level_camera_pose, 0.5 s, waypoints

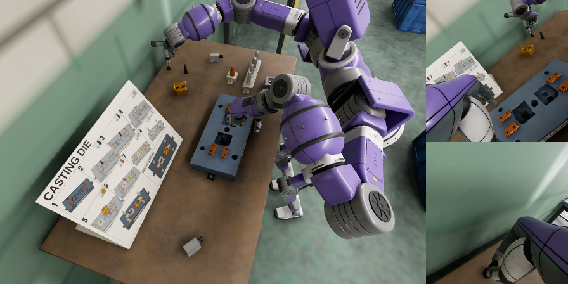R -225 747 976, -17 98 -3, -20 0 98, 2, tips 15 33 125, 16 57 126, 6 44 74, -10 40 66. L 81 600 478, 0 100 -1, 92 0 -40, 49, tips 15 -2 125, 15 -91 126, 6 -43 74, -10 -40 66. Base. Camera 792, -1 82 57, 100 2 0
R444687494483598497480500598002t500500500i500500500m500500500r500500500 L520650369500600499592500460049t500500500i500500500m500500500r500500500 B500500500

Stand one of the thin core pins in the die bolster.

R445684493483598496478501598000t500507498i501493498m500500495r500500495 Lm500500499
